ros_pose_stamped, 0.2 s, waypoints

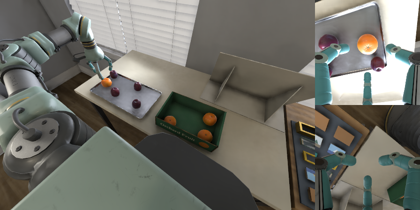R 370 -330 148, 0 0 -100, -17 99 0, 48, tips 0 -32 132, 28 16 133, -27 16 133. L 360 642 104, 0 0 -100, -32 95 0, 82, tips 0 49 146, 42 -24 146, -43 -25 146. Base. Head 36 52. Camera 85 45 526, 50 36 -79, 58 -81 0
right_pose: {position: {x: 0.3703, y: -0.3303, z: 0.1481}, orientation: {x: 0.086, y: -0.996, z: 0.000, w: 0.001}}
right_gripper: {position: 0.0480}
right_thumb: {thumb_x: 0.0000, thumb_y: -0.0323, thumb_z: 0.1324}
right_index: {index_x: 0.0278, index_y: 0.0160, index_z: 0.1331}
right_middle: {middle_x: -0.0273, middle_y: 0.0161, middle_z: 0.1327}
left_pose: {position: {x: 0.3599, y: 0.6423, z: 0.1042}, orientation: {x: -0.165, y: 0.986, z: -0.002, w: 0.001}}
left_gripper: {position: 0.0822}
left_thumb: {thumb_x: 0.0000, thumb_y: 0.0492, thumb_z: 0.1462}
left_index: {index_x: 0.0425, index_y: -0.0244, index_z: 0.1461}
left_middle: {middle_x: -0.0426, middle_y: -0.0245, middle_z: 0.1461}
base: {forward: 0.0000, left: 0.0000, turn_left: 0.000}
head: {pan: 0.622, tilt: 0.907}

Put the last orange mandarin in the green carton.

right_pose: {position: {x: 0.3704, y: -0.3301, z: 0.1481}, orientation: {x: 0.086, y: -0.996, z: -0.001, w: 0.001}}
right_gripper: {position: 0.0487}
right_thumb: {thumb_x: 0.0000, thumb_y: -0.0322, thumb_z: 0.1324}
right_index: {index_x: 0.0280, index_y: 0.0160, index_z: 0.1331}
right_middle: {middle_x: -0.0274, middle_y: 0.0161, middle_z: 0.1326}
left_pose: {position: {x: 0.3609, y: 0.6430, z: 0.0535}, orientation: {x: -0.134, y: 0.991, z: -0.002, w: 0.000}}
left_gripper: {position: 0.0828}
left_thumb: {thumb_x: 0.0000, thumb_y: 0.0486, thumb_z: 0.1462}
left_index: {index_x: 0.0420, index_y: -0.0240, index_z: 0.1461}
left_middle: {middle_x: -0.0430, middle_y: -0.0246, middle_z: 0.1461}
base: {forward: 0.0000, left: -0.0001, turn_left: 0.000}
